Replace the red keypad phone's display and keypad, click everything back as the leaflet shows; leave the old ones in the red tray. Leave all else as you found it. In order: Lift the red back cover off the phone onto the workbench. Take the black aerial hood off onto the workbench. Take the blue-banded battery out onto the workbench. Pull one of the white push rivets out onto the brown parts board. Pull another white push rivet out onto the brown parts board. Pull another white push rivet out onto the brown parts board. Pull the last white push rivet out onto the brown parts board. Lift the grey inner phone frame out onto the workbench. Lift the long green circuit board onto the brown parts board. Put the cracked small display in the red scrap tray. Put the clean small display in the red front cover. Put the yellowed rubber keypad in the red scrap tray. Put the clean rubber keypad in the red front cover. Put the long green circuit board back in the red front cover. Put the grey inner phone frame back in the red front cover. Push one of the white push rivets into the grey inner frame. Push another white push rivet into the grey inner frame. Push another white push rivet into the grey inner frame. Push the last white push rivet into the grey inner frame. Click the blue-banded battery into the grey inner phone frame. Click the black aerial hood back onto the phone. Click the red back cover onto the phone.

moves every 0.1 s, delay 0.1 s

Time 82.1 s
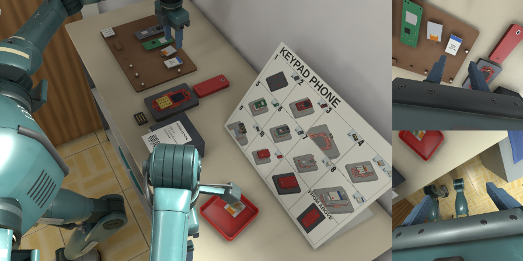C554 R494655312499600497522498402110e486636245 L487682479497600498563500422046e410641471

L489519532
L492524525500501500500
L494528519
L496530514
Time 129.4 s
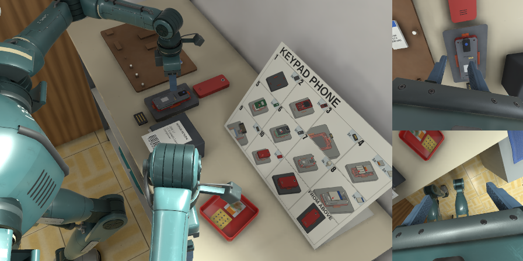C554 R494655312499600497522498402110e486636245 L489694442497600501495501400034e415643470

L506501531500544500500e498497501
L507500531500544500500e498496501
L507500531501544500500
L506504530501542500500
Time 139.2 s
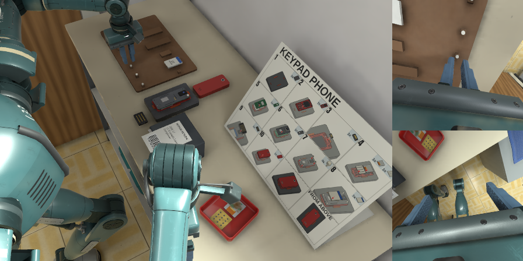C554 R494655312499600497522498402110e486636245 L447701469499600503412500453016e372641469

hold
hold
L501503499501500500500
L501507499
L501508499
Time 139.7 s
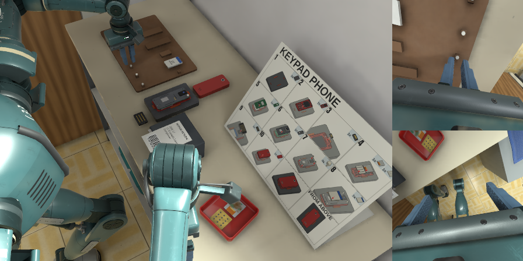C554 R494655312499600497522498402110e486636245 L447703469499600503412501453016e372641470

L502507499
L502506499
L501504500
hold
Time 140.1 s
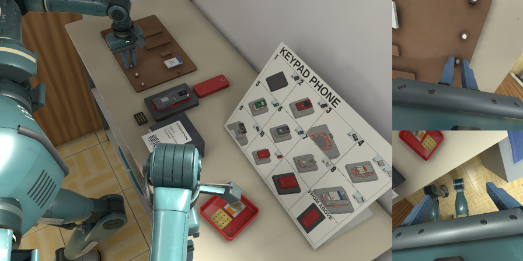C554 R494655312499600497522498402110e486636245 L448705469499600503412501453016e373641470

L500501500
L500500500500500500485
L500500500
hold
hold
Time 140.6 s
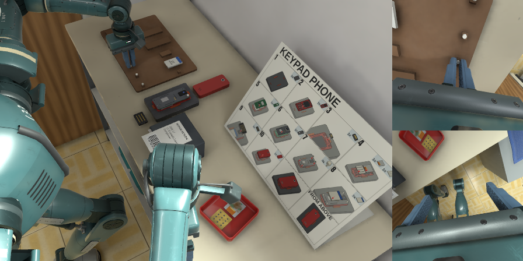C554 R494655312499600497522498402110e486636245 L448705469499600504412501453006e373641470

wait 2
L500499500
L500497500
L500494500
L500491500
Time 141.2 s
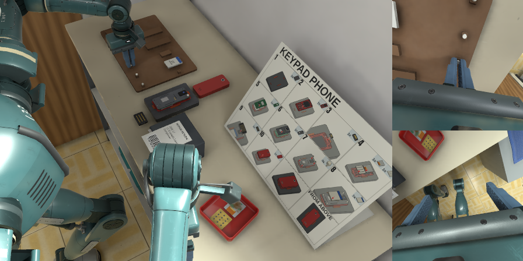C554 R494655312499600497522498402110e486636245 L448704469499600503412501453006e373641470

L500491500
L499492500
L499495501
hold
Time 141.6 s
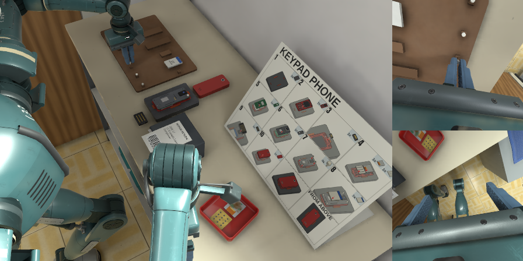C554 R494655312499600497522498402110e486636245 L448700469499600503412501453006e373641470

hold
hold
L502491497
L505483492
L512484480
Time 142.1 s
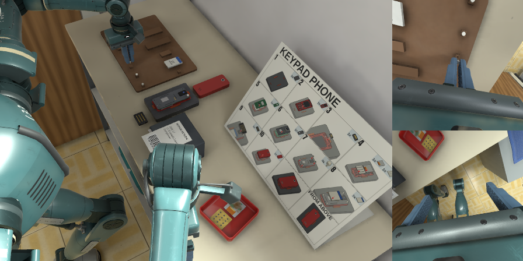C554 R494654312499600497522498402110e486636245 L449696468499600504412501453006e373641470

L518490467
L523496458
L526499453
L527500451
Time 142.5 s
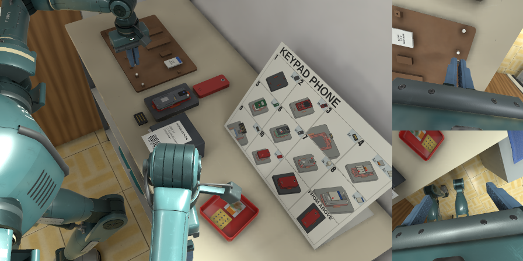C554 R494655312499600497522498402110e486636245 L457694453499600504412501453006e385642472

Re499500500 L525500451e542500502
L523502455
L521504462
L514510474499500500500
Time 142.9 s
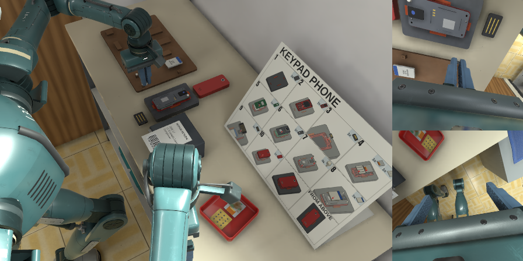C554 R494655312499600497522497402110e486636245 L468695432499600504412501453006e403642472

L508513487
L503510496
hold
hold
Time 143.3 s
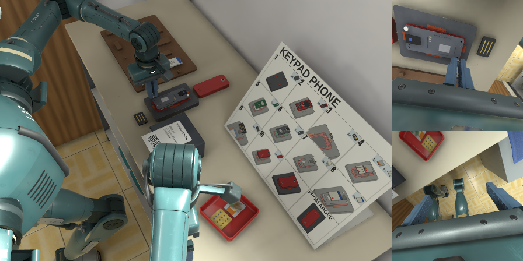C554 R494655312499600497522498402110e486636245 L470699428499600503412500453006e407644472

hold
L501502500
L502504500
L502505500
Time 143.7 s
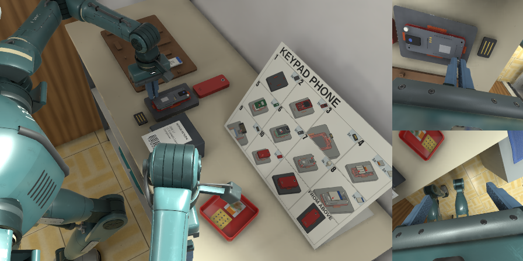C554 R494655312499600497522498402110e486636245 L471699428499600503412501453006e407644472

L501505501
L500505501
L500503500
L500502500
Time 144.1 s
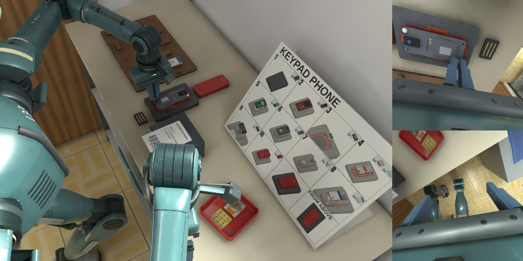C554 R494655312499600497522498402110e486636245 L471701428499600503412501453006e407644472

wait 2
L500500500
L500498500
L500498499
L499499499
L499501499
L500503500
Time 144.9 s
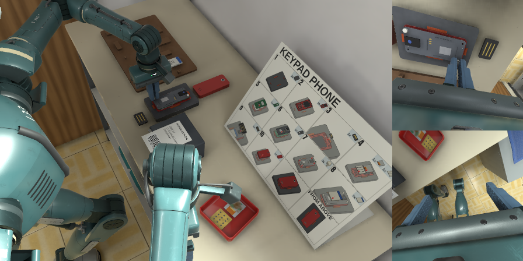C554 R494655312499600497522498402110e486636245 L471700428499600503412501453006e407644472

L500503500
hold
hold
hold
L500502500
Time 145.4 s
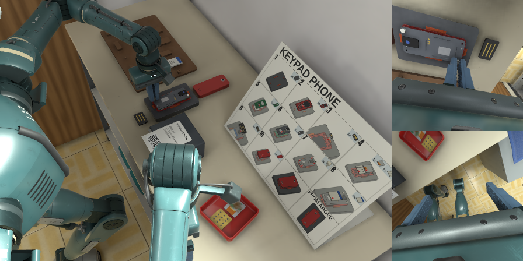C554 R494655312499600497522498402110e486636245 L471701428499600503412500453006e407644472

L500504500
L500505500
L500505500
L500504500
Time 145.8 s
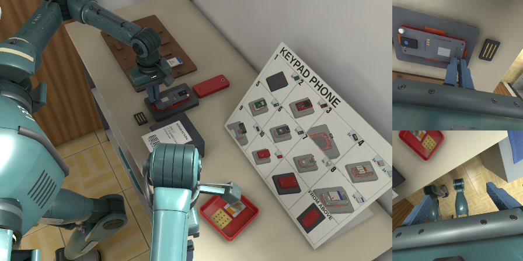C554 R494654312499600497522498402110e486636245 L471703428499600503412501453006e407645472

L500504499500500500514
L500504499500500500512
hold
hold
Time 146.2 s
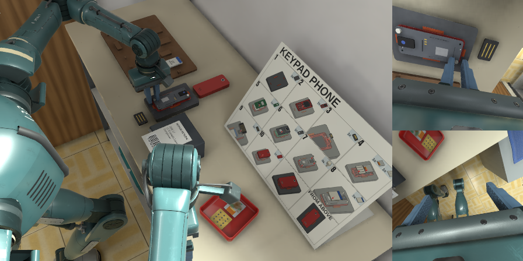C554 R493654312499600497522498402110e486636245 L470703428498600503412500453016e407645472

hold
hold
L503494502
L502485504
L498479511
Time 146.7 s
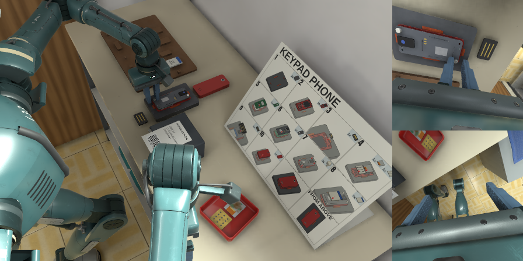C554 R494655312499600497522498402110e486636245 L471700428499600503412500453018e407644472

L490481518500500500503
L485488528500500500503
L481495535500500500496
L478499539
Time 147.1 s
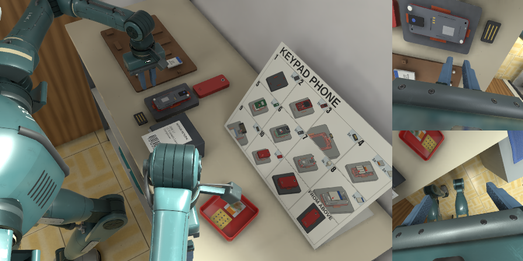C554 R494654312499600497522498402110e486636245 L463694441499600503412501453016e395643473

L477501540
L480506535
L485511527
L491514516
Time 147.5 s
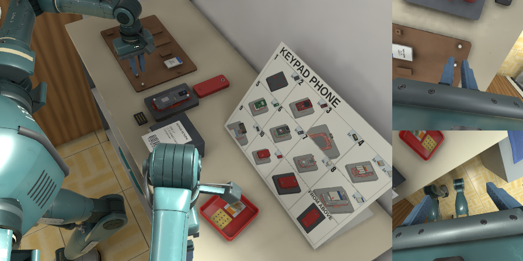C554 R494654312499600497522498402110e486636245 L456697454499600503412501453015e382642472

L496515507
L499510502
hold
hold
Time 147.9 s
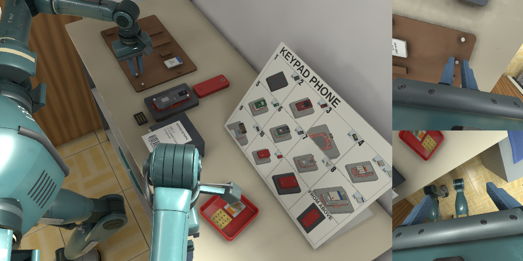C554 R494655312499600497522498402110e486636245 L455701456499600503412501453015e381642472

hold
L500503501
L500506502
L500508502
L500507501
